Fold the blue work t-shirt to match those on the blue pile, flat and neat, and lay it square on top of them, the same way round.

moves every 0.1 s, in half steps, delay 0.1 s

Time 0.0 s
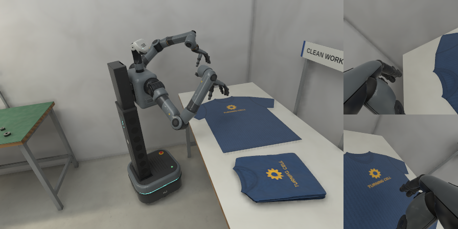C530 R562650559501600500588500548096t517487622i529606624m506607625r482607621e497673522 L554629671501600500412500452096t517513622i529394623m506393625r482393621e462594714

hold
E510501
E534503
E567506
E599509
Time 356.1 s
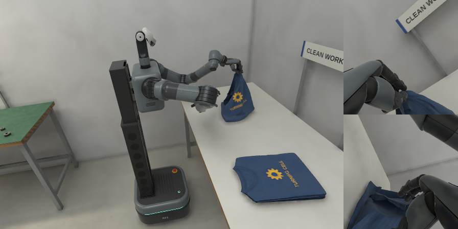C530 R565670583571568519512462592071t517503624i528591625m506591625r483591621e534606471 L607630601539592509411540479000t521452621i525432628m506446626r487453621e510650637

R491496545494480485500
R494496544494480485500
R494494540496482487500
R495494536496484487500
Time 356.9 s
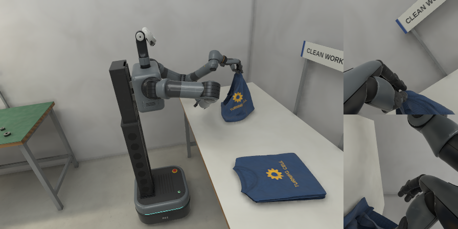C530 R563668600577554533480471594071t517503624i528591625m506591625r483591621e539607484 L607630601539592509411540479000t521452621i525432628m506446626r487453621e509650637

R500500500
hold
hold
R510504501502498500500
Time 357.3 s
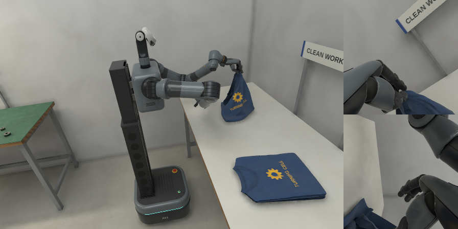C530 R563668601577554534480471593071t517503624i528591625m506591625r483591621e539607484 L607630601539592509411540479000t521452621i525432628m506446626r487453621e509650637

R520508503504498501500
R528512500506498503500
R534514503506496503500
R538516503506496503500e495528491
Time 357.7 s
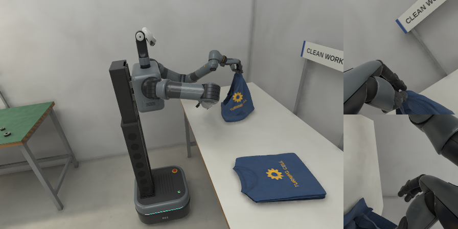C530 R567669601577553536479468592072t517503624i528591625m506591625r483591621e539610483 L607630601539592509411540479000t521452621i525432628m506446626r487453621e509650637

R538516503508496503500e495530493
R540516504508494503500e493538493
R540516504508494503500e493538495
R538516501508496503500e496528501
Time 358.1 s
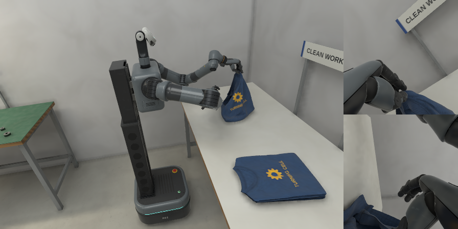C530 R575673602574553542476463590072t517503624i528591625m506591625r483591621e538617482 L607630601539592509411540479000t521452621i525432628m506446626r487453621e509651637

R534514501506496503500e499520508
R530512502506498503500e503506510
R524510501504498503500e505496511
R512504502e505496511
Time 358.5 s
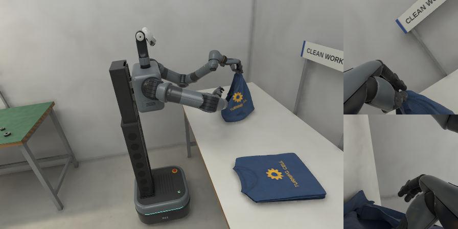C530 R583676602572552546475458587072t517503624i528591625m506591625r483591621e537622483 L607630601539592509411540479000t521452621i525432628m506446626r487453621e509650637

hold
R500500500
hold
hold
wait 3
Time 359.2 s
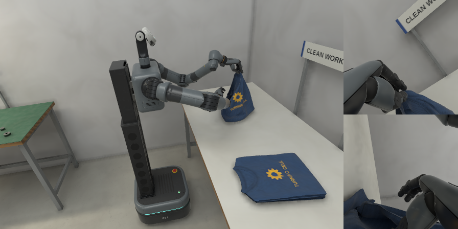C530 R585677603571552547474458587072t517503624i528591625m506591625r483591621e538621484 L607630601539592509411540479000t521452621i525431628m506446626r487453621e509650637

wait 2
R506504503
R511508506
R515510510
R517512510
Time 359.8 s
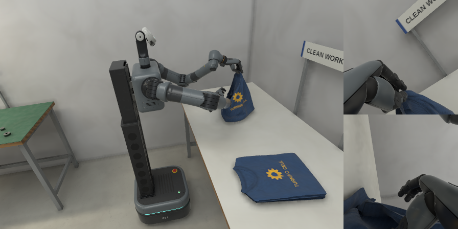C530 R587678604571552547474458587072t517503624i528591625m506591625r483591621e538621486 L607630601539592509411540479000t521452621i525431629m506446626r487453621e509650637

R519514511 Li500496500
R518516513
R519516511
R519514511
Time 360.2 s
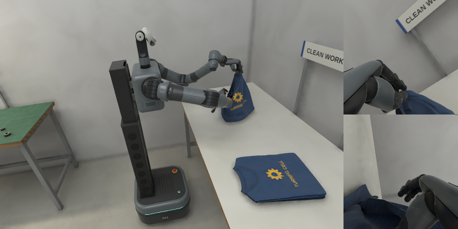C530 R591682606571552547474457587072t517503624i528591625m506591625r483591621e540621491 L607630601539592509411540479000t521452621i525431628m506446626r487453621e509650637

R517512509
R511508508
R505504505
hold
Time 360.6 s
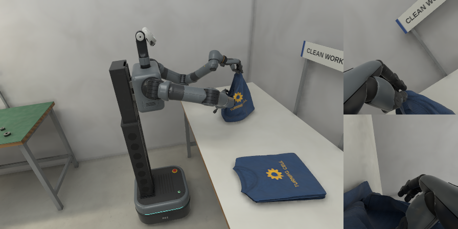C530 R594684608571552547474457587072t517503624i528591625m506591625r483591621e541621496 L607630601539592509411540479000t521452621i525431628m506446626r487453621e509650637

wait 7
Rt500502500i500498500m500497500r500497500
Rt500504500i500496500m500495500r501494500
hold
Rt500504500i500496500m500495500r501495500
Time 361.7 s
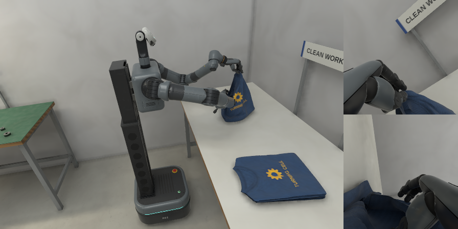C530 R594684608571552547474458587068t517504624i527589625m506588625r484588621e541621496 L607630601539592509411540479000t521452621i525431628m506446626r487453621e509650637

Rt500504500i500496500m500495500r500495500
Ri500496500m500495500r500495500
Rt500503500i500496500m500494500r500495500
Rt500504500i500496500m500495500r500495500
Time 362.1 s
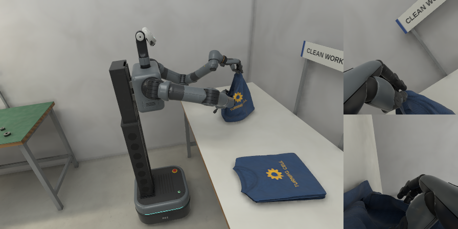C530 R594684608571552547474458587058t517509624i527584625m506582625r484581621e541621496 L607630601539592509411540479000t521452621i525431628m506446626r487453621e509650637

Ri500496500m500494500r500495500
Rt500504500i500495500m500494500r500495500
Rt500504500i500495500m500494500r500495500
Rt500504500i499495500m500494500r500495500
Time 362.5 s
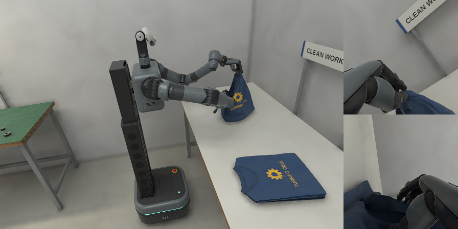C530 R594684608571552547474458587048t517513624i526579625m506575625r485575621e541621496 L607630601539592509411540479000t521452621i525431628m506446626r487453621e509650637

Rt500505500i499494500m500494500r500496500
Rt500505500i499494500m500494500r500496500
Rt500505500i499494500m500494500r500496500
Rt500505500i499494500m500494500r500496500
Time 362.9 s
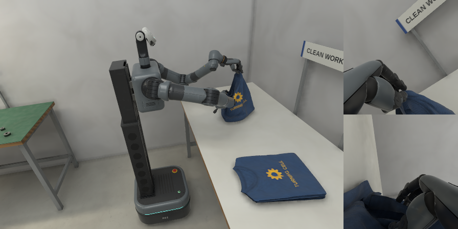C530 R594684608571552547474458587035t517518624i526572625m506567625r485570621e541621496 L607630601539592509411540479000t521452621i525431628m506446626r487453621e509650637

Rt500505500i499494500m500494500r500496500
Rt500506500i499494500m500494500r500496500
Rt500506500i499494500m500494500r500496500
Rt500506500i499493500m500494500r500496500
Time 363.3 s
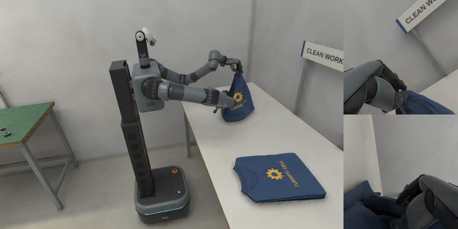C530 R594684608571552547474458587022t517524624i525564625m506560625r486565621e541621496 L607630601539592509411540479000t521452621i525431628m506446626r487453621e509650637

Rt500506499i499493499m500494499r500496500
Rt500506499i499493499m500494499r500496500
Rt500505500i499494500m500494500r500496500
Rt500504500m500495500r500496500
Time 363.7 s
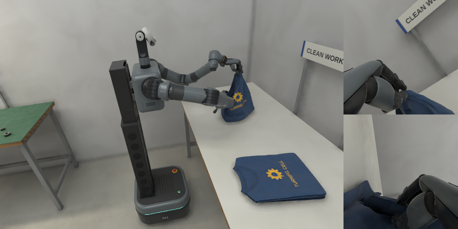C530 R594684608571552547474458587006t517531623i524556625m506552625r486560621e541621496 L607630601539592509411540479000t521452621i525431628m506446626r487453621e509650637

Rt500504501i499495500r500495500
Rt500505500i500494499r500495500
Rt500506500r500495500
Rt500508499r500495500
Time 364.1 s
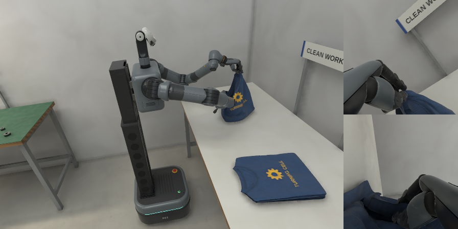C530 R594684608571552547474458587000t517534624i524551625m506548625r487554621e541621496 L607630601539592509411540479000t521452621i525431628m506446626r487453621e509650637

Rt500509498i500496499m500497499r500495500
Rt501516495i499491497m500495498
Rt502522492i499487495m500493496
Rt503523491
